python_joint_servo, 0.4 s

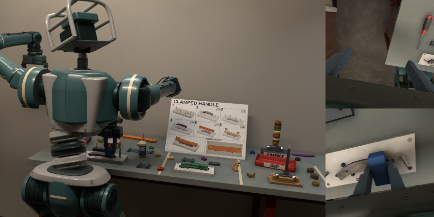R joints 93 16 -115 129 -104 69 -67, 256 -34 850, 1 1 -100, 3 -100 -1, 30. L joints -3 119 17 99 121 -97 16, 367 430 1156, 0 0 -100, 0 -100 0, 110. Torso joints 385. Base. Camera -1151 -572 1388, 96 20 -21, 21 -98 5
right.servo_j([1.625, 0.284, -2.007, 2.252, -1.822, 1.208, -1.169])
right.gripper.move(0.030)
left.servo_j([-0.057, 2.082, 0.300, 1.723, 2.115, -1.695, 0.283])
left.gripper.move(0.110)
torso.move(0.385)
base.move(0.000, 0.000, 0.000)

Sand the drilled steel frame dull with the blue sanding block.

right.servo_j([1.599, 0.169, -1.971, 2.156, -1.788, 1.215, -1.152])
right.gripper.move(0.021)
left.servo_j([-0.060, 2.084, 0.302, 1.716, 2.117, -1.699, 0.277])
torso.move(0.383)
